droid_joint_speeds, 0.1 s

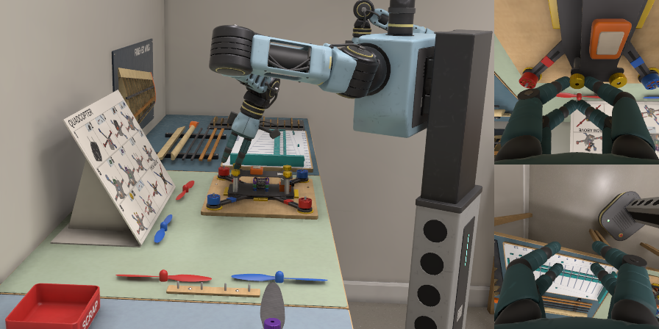R joints 116 98 -90 120 -80 114 70, 325 -423 254, 0 0 -100, -70 71 0, 42, tips 19 -29 131, 19 29 131, -19 29 131, -19 -29 131. L joints 109 51 -121 132 -113 77 -157, 413 197 88, 32 16 -93, -48 88 -1, 16, tips 19 16 130, 19 -15 131, -19 -5 127, -19 7 127. Torso joints 722. Base. Camera -486 1550 509, 51 -82 -26, -84 -54 2

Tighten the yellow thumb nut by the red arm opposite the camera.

[0.00, 0.00, 0.00, 0.01, 0.00, 0.00, 0.01, 0.62, 0.000, 0.000, 0.000, 0.000, 0.000, 0.000, 0.000, 0.000, 0.000, 0.000, 0.000, 0.000, 0.00, 0.03, 0.00, 0.00, 0.00, 0.00, -0.03, 0.99, 0.000, 0.000, 0.000, 0.000, 0.000, 0.000, 0.000, 0.000, 0.000, 0.000, 0.000, 0.000, 0.000, 0.000, 0.000, 0.00]
